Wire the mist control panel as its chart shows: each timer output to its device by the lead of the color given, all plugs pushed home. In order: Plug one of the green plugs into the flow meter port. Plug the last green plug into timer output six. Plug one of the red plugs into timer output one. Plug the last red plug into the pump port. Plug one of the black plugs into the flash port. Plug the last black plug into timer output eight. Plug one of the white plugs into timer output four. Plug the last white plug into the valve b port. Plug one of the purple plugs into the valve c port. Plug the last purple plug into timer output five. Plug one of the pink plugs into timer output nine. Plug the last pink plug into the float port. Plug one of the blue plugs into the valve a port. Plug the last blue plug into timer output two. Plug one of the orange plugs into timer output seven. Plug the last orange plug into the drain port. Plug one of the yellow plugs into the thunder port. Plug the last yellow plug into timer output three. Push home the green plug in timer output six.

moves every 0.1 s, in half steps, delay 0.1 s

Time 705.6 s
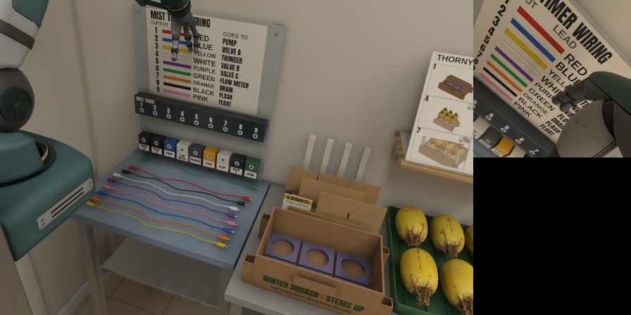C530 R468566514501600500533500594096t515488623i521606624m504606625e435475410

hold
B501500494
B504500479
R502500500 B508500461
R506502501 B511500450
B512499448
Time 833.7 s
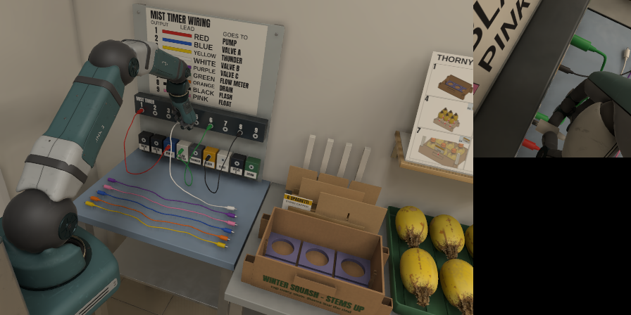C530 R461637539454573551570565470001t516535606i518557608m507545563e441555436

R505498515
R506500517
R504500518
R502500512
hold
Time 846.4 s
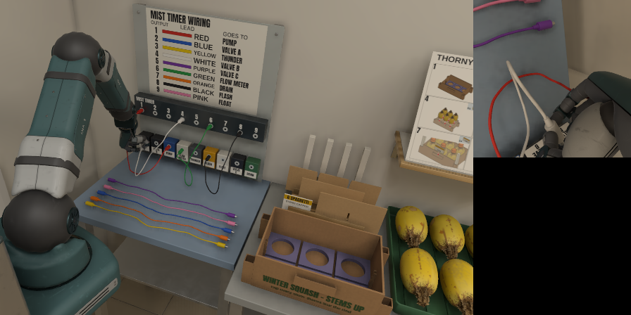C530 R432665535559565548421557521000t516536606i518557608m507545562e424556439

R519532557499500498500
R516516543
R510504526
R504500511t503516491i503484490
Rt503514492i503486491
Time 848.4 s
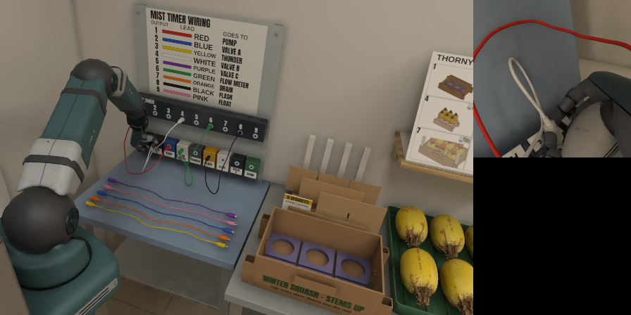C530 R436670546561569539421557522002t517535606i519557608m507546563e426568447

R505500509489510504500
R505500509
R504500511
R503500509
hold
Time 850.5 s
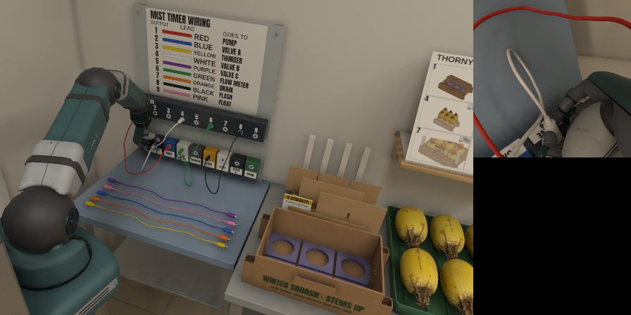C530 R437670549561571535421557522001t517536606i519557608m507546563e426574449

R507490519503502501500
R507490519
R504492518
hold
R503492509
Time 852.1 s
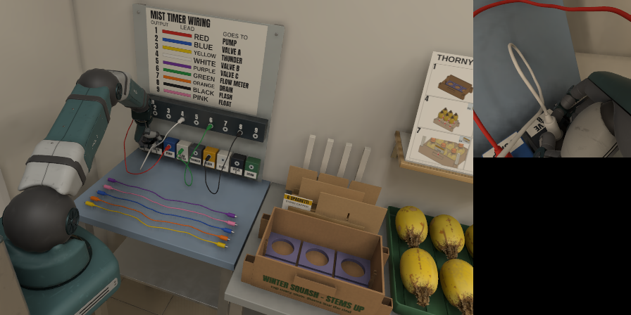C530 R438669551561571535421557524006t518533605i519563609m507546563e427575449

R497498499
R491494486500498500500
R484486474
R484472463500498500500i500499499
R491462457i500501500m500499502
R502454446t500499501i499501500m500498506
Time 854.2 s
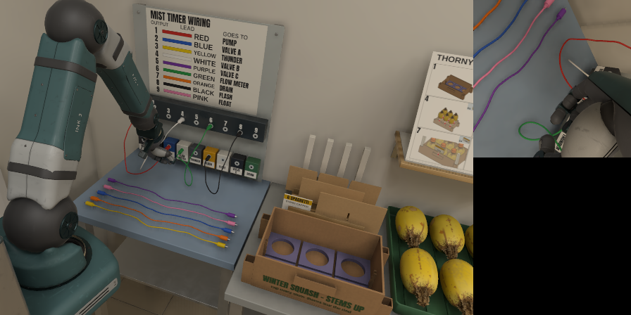C530 R465654491565575515438541567009t518530606i517564608m507543574e436532413

R587536453506530504500
R587536451506530504500
R587536451508530504500
R587536451507532502500
R587534453507532502500
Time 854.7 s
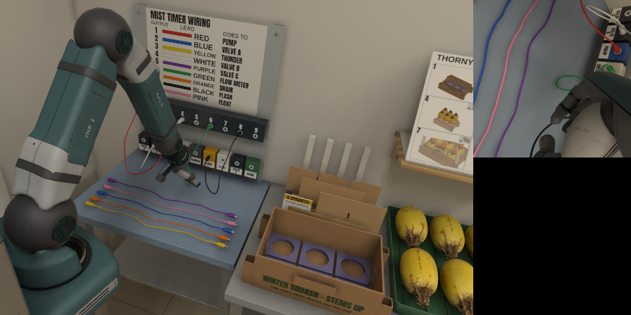C530 R487664477564577501459534585009t518530606i517564608m507543574e447536414

R587536453507530502500
R587540460509530501500
R585544471511532502500
R573548495514528503500
R556550520514522503500
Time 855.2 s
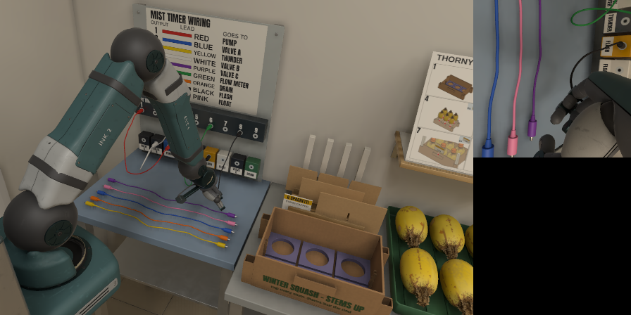C530 R508674469561579490482525595009t518530606i517564608m507543574e459543417

R534540530511514502500
R518524525509508501500
R505510515506504500500
hold
R499500503500500500500
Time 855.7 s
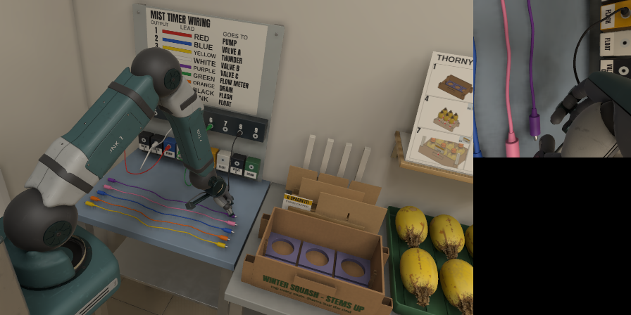C530 R514682474558581491491517598009t518530606i517564608m507543574e466552422

hold
R500500500
R500502500
R502514506
R504526511
R504530511
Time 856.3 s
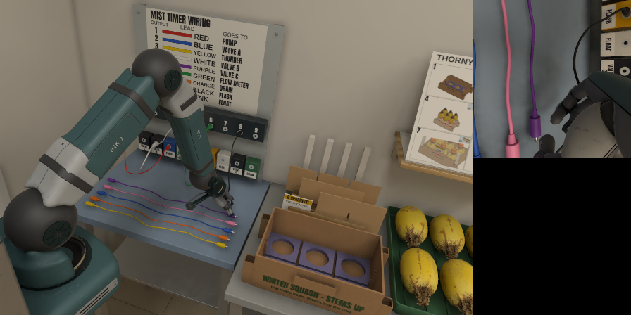C530 R514683475558581491491517598009t518530606i517564608m507543574e467554423

R500528506501500497500
R500516506507500495500
R501506508510500492500
R503504508510500492500i500501500
R503502508511500494500
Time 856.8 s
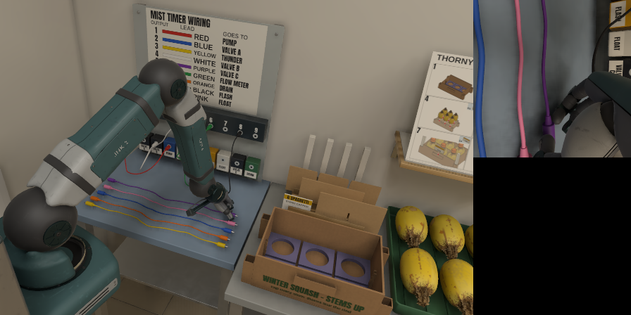C530 R515689477561579495492512599008t518530606i518563608m507543574e469559427

R502502506511502496500
R501502504513504495500
R501502504513504495500i500501501
R503504503510504498500i500501501
hold
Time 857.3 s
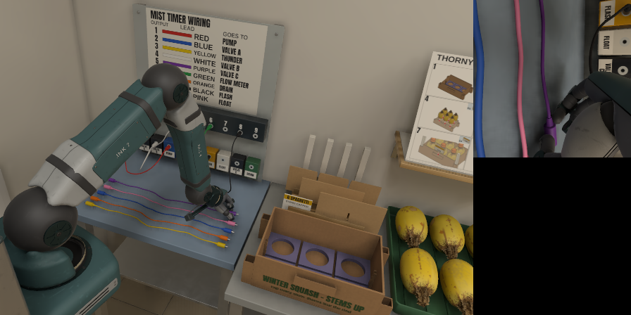C530 R516689479564577502495501600009t518530606i518564607m507543574e470562428

R500502500502500499500i499502501
hold
Rt500505501i500496501
hold
Rt500504500i500495500
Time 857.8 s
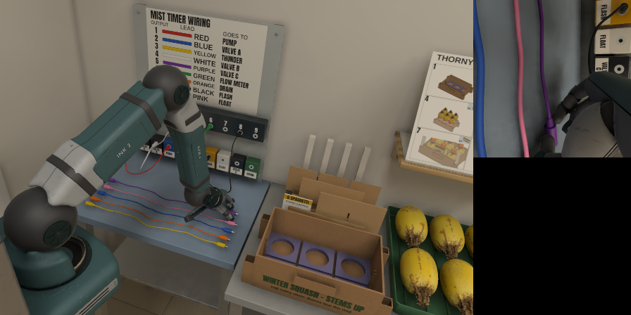C530 R516689479564576503496500600008t517531606i518564608m507543574e470562428

Ri501494500
Rt501500498i501497498
Rt501507495i502490495m500500498
Rt502515492i503485491m500500497
Rt502517491i503484491m500500497
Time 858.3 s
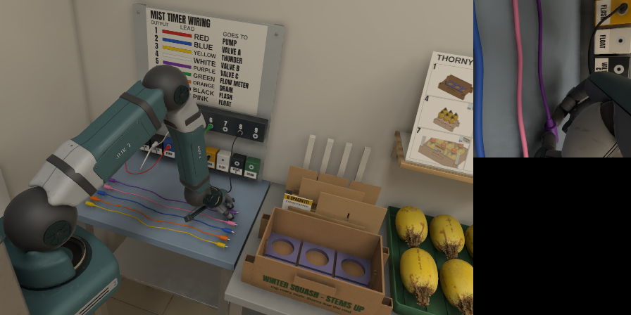C530 R516689479564576503496500600002t517534606i519559607m507543573e470562428

Rm500500497
R502502499t502518490i503483490m500500497
Rm500500497
Rm500500497
hold
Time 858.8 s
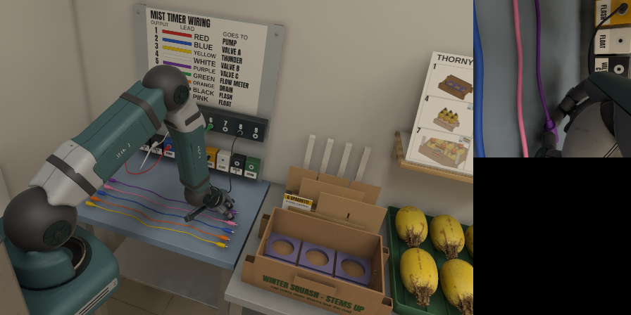C530 R516689479564576503496500600002t517534606i519558607m507543567e470562428

Rm500500497
R498490490497498499500
R494474479492496496500
R490452465489492493500t502516491i502485491m500501498
R484434455484488491500t502512494i502489494m500501498
R482428456481484490500t501510495i500491495
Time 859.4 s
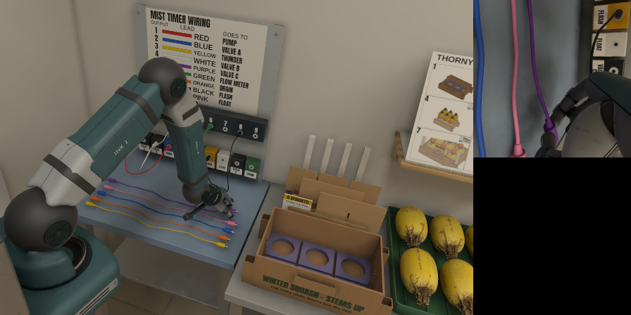C530 R514683475567575502492505600002t517534607i520558608m507544564e468556424

R484432461479482489500t502512494i500489494m500501499
R487446481476478487500t502514493i501487493
R490460502476474487500t502516491i503485491
R492470514476472487500
R492472518478472487500t502510494i498489493
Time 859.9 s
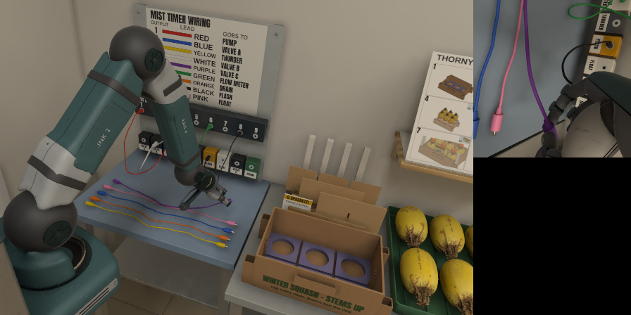C530 R510666469575566502473528592001t516535606i521558609m507545562e458540413

R492472518479472489500t503508496i500491494
R490472519479472489500
R490472519479472489500
R490472519481472488500
R492472518481470488500
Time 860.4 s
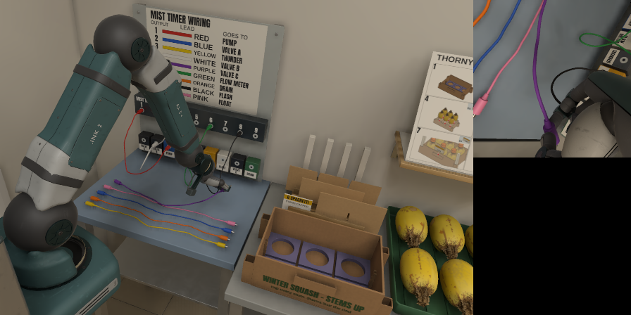C530 R507658474581558511454550574003t517534607i518557608m507545562e453536411

R492472518481470488500
R492472518481470490500t501510495
R491474516481470490500
R492474520481470490500
R494478525482470492500
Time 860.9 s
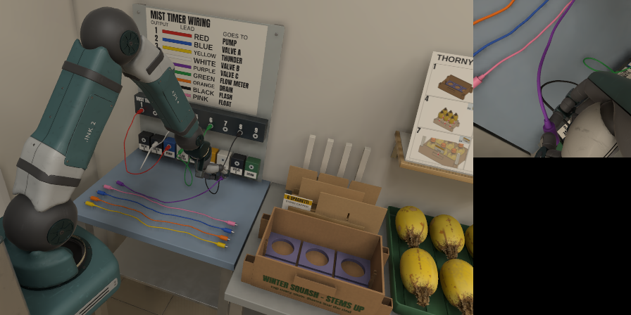C530 R505650479582552525443567548003t517534607i518557608m507545562e449533409

R503498544484472491500t500510495i502491495
R512524562486474492500t500512493i502489493
R520544573490480495500t501514492i502487492
R523554575494486496500t503516491i503485491
R523558575497490497500t504517490i503484489
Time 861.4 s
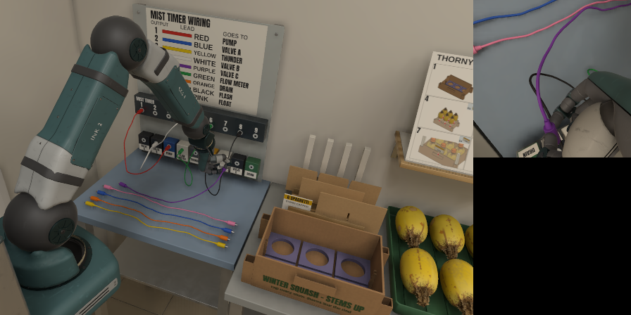C530 R508655495578550537439576525002t516535606i521557608m507545562e454543421

R523558575497492499500t504518490i501483488
R522552571497492499500i503482488
R520542565499492498500t505519489
R515526552499494498500
R510512539
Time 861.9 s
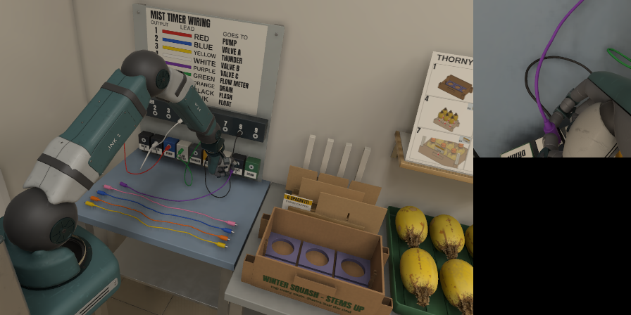C530 R514669514576550541439577517002t515534606i518558609m507545562e459561433

R504504524t504517491i504484490
R501502508t503513494i502488493m500500499
Rt503510495i502490494
hold
Rm500500501
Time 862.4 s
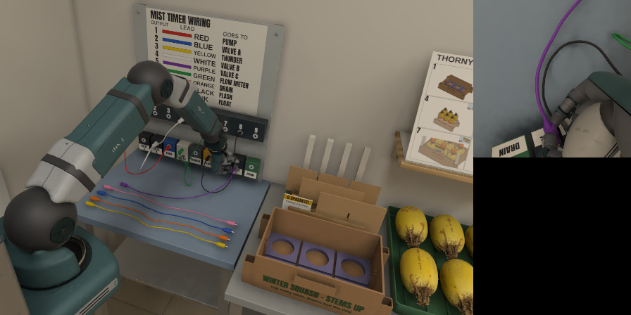C530 R515670518576550542439577517002t516534607i518558609m507545562e460563435

hold
R501498502
R501498504495508508500
R503496508490514514500
R502496510488516515500
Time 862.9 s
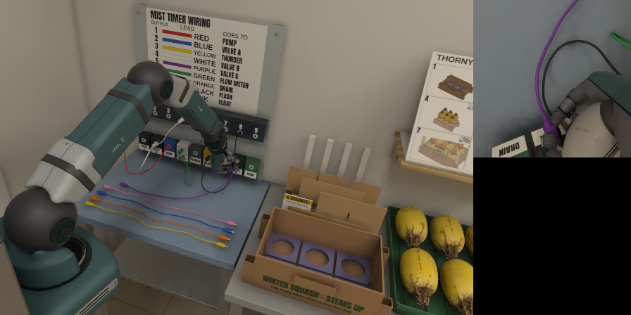C530 R515669519575554538437575517003t517534607i518557609m507545562e460565436

R501498508488514515500
R503498509493510509500
R503500509
R503500509500500500500
R503500508502498499500
